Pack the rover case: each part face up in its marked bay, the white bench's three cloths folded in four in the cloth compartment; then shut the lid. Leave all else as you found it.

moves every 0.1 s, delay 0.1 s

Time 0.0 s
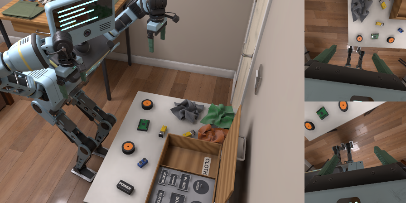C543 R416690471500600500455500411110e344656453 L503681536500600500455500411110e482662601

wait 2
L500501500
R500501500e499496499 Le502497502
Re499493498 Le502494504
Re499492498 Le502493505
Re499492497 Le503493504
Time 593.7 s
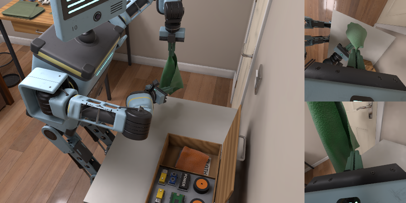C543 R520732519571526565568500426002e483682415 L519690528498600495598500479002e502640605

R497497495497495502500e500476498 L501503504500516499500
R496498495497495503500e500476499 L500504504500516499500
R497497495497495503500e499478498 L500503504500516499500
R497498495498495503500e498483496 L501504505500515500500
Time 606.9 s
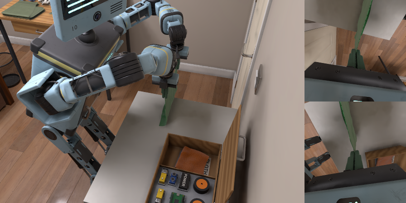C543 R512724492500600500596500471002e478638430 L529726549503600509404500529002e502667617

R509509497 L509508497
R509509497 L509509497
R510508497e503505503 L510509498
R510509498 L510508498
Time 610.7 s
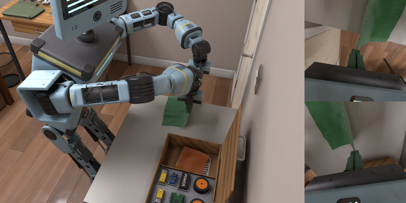C543 R540742487501600500596499471002e486663437 L557745545502600509404499529002e513673602

hold
R500501500 L500500500
hold
hold
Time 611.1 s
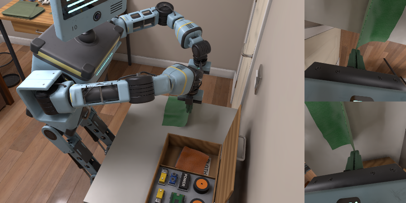C543 R540742487501600500596499471002e486663437 L557745545502600509404500529002e513673602

hold
R501500500500499500500 L499500500500499500500
R501501501500498500500 L497501501499498499500
R500502501500496499500 L494502502499496498500
R501502502499494498500 L491503503498495498500
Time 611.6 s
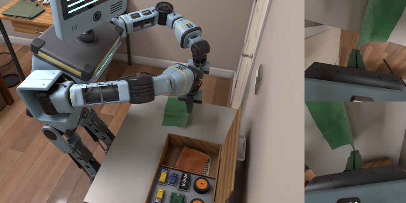C543 R540743488501600500597499475002e487663438 L556745545503600508403501525002e512673604

R501502502499494497500 L490503503498495498500
R499504502500495497500 L490503503498495497500
R497504501500496497500 L490504502499496497500
R494504501499497497500 L490504502499497497500e495498507
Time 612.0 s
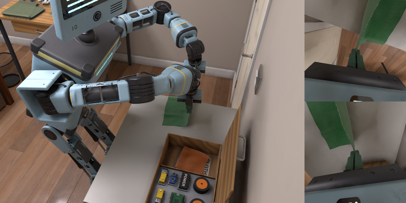C543 R540744489506600499598494482002e486663437 L551747547507600506402506518002e509674608

R493504502499499497500 L491504502499498496500
R491504502500500497500 L491505502499499496500
R490505501499500496500 L490506502500500497500
R490505501499500496500 L491505501500500497500
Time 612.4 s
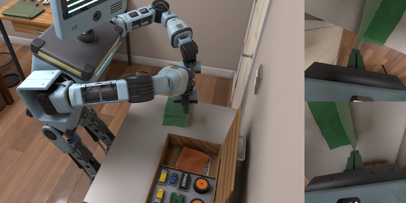C543 R536746489511599498598489483002e486660436 L547749548512599505402512516002e507674612

R490505502500500497500e499498495 L491505502499500496500
R490504502500500497500e500501494 L490505502499500496500
R490505502499500496500 L490505502500500496500
R490505502499500496500 L491505502500500497500
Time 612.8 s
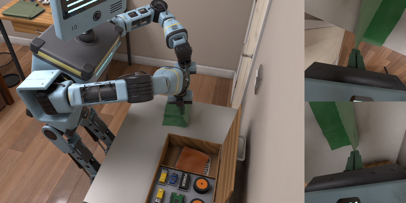C543 R532749490517599497597483483002e486659434 L543751548518598504403517516002e505675615

R491504502499500496500 L491505501499500496500
R491506501500500497500 L491506501499500496500
R491507501500500497500 L492506502499500496500
R491507501500500496500e500501498 L492507501499500496500
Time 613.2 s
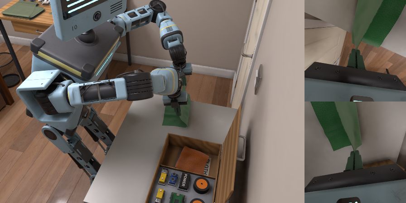C543 R528751490521598496596478483002e485657435 L540753549523597503404523516002e503677617

R491507502499499496500e500502498 L492508501500500496500
R492507501499500496500e501505499 L492508501500500496500
R492507501499500496500e501505500 L493507501499500496500
R492508502499500496500e501506499 L493507502499500496500
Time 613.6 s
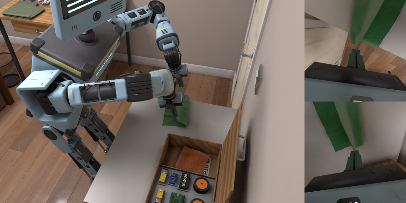C543 R524754491528596495594471484002e486659434 L536757549530595502406529516002e501679619

R492507502499500495500e501505500 L492507502499500496500
R492507502500500496500e501506498 L492508502500500496500
R492507501499500496500e501507498 L493507501500500495500
R493508501499500496500e501508499 L493507500499500495500
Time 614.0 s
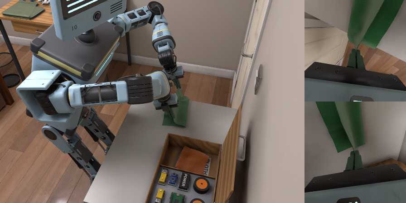C543 R521757492535594494592465484002e486662434 L532760550536593501408536516002e499681620

R493509501499500495500e502512502 L494509501499500495500
R494509501499500494500e502512501 L495510501499500495500
R495510501499500495500e502514502 L495509501499500495500
R496509500499500495500e501513501 L496508501499500494500
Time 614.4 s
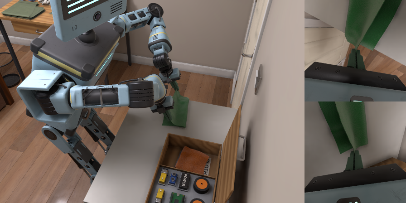C543 R518761492542591493589458485002e487667434 L530764551543590500411543515002e498684621

R495509500499500495500e501514501 L496509501499500494500
R496509501499500495500e501514501 L495509500499500495500
R497507501499500496500 L497506500
R498503500500500497500 L499503500500500498500
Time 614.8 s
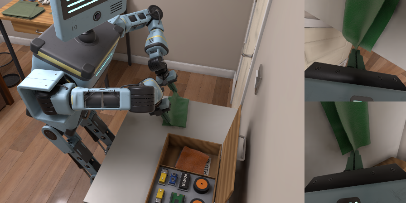C543 R517765493548587492586451485002e487672435 L528767551549587498414549514002e497686621

R499501500
R500501500 L499501500
hold
R500500500
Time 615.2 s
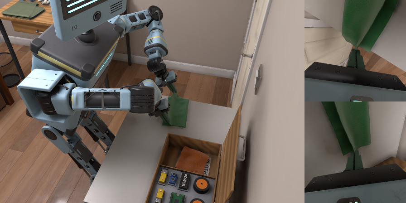C543 R516766493549587492585450485002e487673435 L528768551550586499414550514002e497687621

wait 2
R500501500 L500501500500500499500
R500502500500500499500
R499503500499500498500e500506500 L499503500499501498500
R498504501499500498500e500510499 L499503500
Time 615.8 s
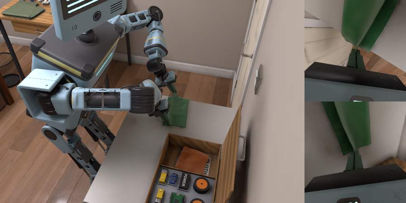C543 R516766493550586491585449486002e487674435 L528768551552586498415551515002e497687621

R498504501500500498500e500512497 L498504501499500498500
R498504500500500497500e500512497 L498504501499500497500
R498505500499500497500 L498504500
R498505500499500497500 L499504500499500498500
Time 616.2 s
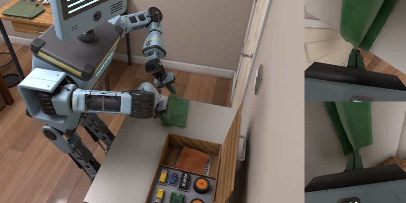C543 R515768493553584491583446486002e487679434 L527770551554584497417554514002e496689622

R498505501e499508501 L499504500499500497500
R498504501500500498500e499511498 L498504500499501497500
R499503500e499511497 L499503500
R499503500500500499500e499511496 L499502501500500499500
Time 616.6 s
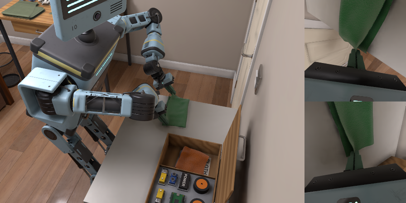C543 R515770493556582490581443486002e487683434 L526772551557582495419557514002e496690622

hold
hold
hold
R500501500500500500512 L500500500500500500512
R500500500
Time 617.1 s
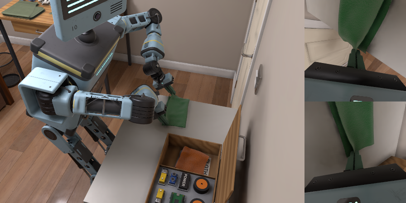C543 R515770493556582490581443486002e487684433 L526772551558582495419558514002e496691622

hold
hold
R499500500
R499499500 L500499500
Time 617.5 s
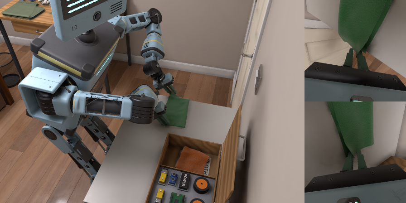C543 R514770493556582490581443486014e487684433 L526772551558582495419558514014e496691622

R500498500
R500498500 L499499500
R499498500 L498499500500500501500
R497498500500500501500 L497499500500500502500
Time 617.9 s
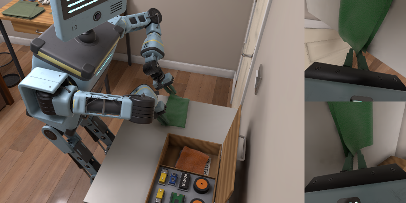C543 R514769493556582490581443486014e487684433 L526771551557582495419557514014e496690622

R495498501500500503500 L496499501501500503500
R493499502501500505500 L493499501501500505500
R491499502501500506500 L491499501501500506500
R490499501501500507500 L489499502501500507500
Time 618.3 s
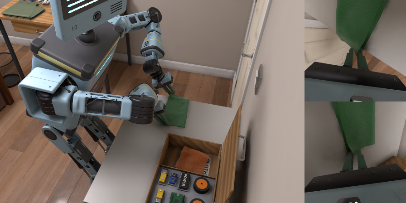C543 R511769494551586491585449486014e487683432 L523771552551586496415551515014e495689623

R489498501501500507500 L489497502501500508500
R490495502501500508500 L490495502500501508500
R491492502502500509500 L491492501500501509500
R493488501502500510500 L492489501499501510500
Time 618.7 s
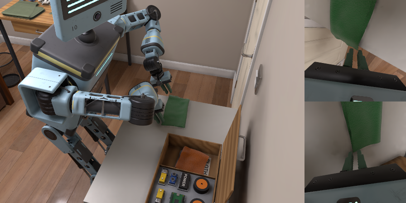C543 R506767495540592493590460485014e487682429 L518769553540592497410540516014e494686625

R495489501501500508500 L494489501499501509500
R496492501501500506500 L496492501499501506500
R498496500 L498495500499501504500
R500498500500500501500
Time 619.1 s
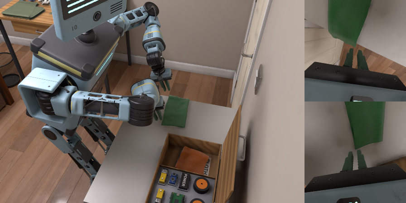C543 R505763495531595495594468484014e486679427 L516765553531595495406531517014e492683627

hold
R500500500
hold
R500500499500501500516 L500500501499499500516
R499499498 L501500501497498501500
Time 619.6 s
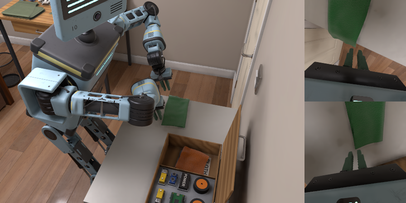C543 R505763495531595494594469484021e486679427 L516765553530595494406531516016e491683627

R498497497501501501500 L501499502495497504500
R497495495502502501500 L502498503491495506500
R496494494503502501500 L503498504489494507500
R495494493503502501500 L503498505488494508500
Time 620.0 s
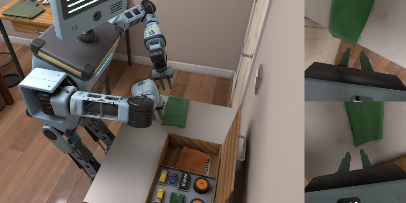C543 R503761493529596496594470481030e486678423 L517764554523596485403524506030e485682631

R495494492503503502500 L504497505487494508500
R496494492503503502500e497494488 L504497505487493508500
R496494493503502502500 L504497504487493508500
R495494493503502502500 L504496504487494508500
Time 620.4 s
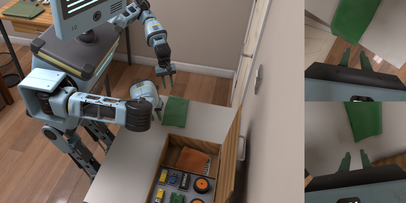C543 R502758490527596499593473476030e485677419 L519763556515594470401513494030e479680635

R495494493503503501500 L503496505488494509500
R496494493502503501500 L503497505488493509500
R496494493502503502500 L504497505487493508500
R496494493503503502500 L504496505487493508500
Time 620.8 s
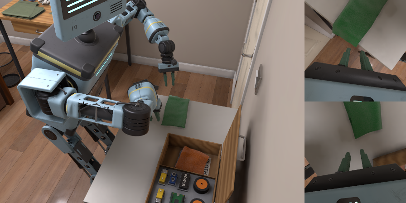C543 R499755486525597503593477471030e483675412 L520761558506587451402496481030e473679638

R495494492503502501500 L505496505488493509500
R494495491503502501500 L505498504488494509500
R494495491503503502510 L505500503489494510526
R494496490502503502500 L504503502490494512500
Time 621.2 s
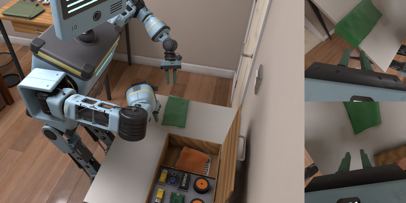C543 R497753482523597506592480466038e480675406 L523761560499578437406478474030e472680639

R494497489502503501500 L505505501491494513500
R494497488503503501500 L505505501491494513500
R493497488503503502500 L505505500491494513500
R493497488502503502500 L506505500491494512500
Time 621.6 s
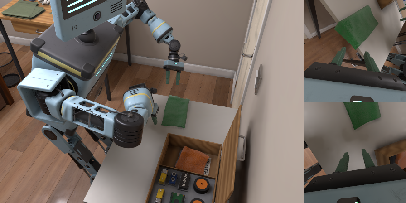C543 R494751477522597509591484461040e476675399 L525763561491567427415456470056e477682636

R493497489502503501500 L506505501492494512500e514502493
R493497489502503501500e491496486 L506505502492494513500e514504493
R493497488502503501500 L507504501491494513500
R493496488503503501500 L505505502491494513500
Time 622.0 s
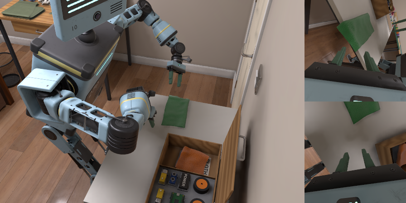C543 R491750472520597511589486456040e472673393 L528765561486555418429437469056e483684633

R494497489503503501500 L506504501492495512500e506518494
R494497490502503501500 L506504501493496511500e499524496
R494497490501502502500 L505505501493496510512e498524496
R494498490502502502500 L505505501492495511500e498524495
